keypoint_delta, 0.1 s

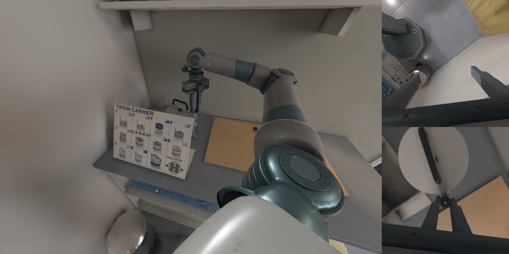R 23 394 587, 0 100 -1, 85 1 52, 24. L -498 266 -368, 0 100 0, -71 0 -70, 128. Base. Head -45 41. Camera 1459, 0 66 75, 100 0 0

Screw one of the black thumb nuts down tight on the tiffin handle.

R499501500502500510500499494 L500500500499500500499500500 B500500500
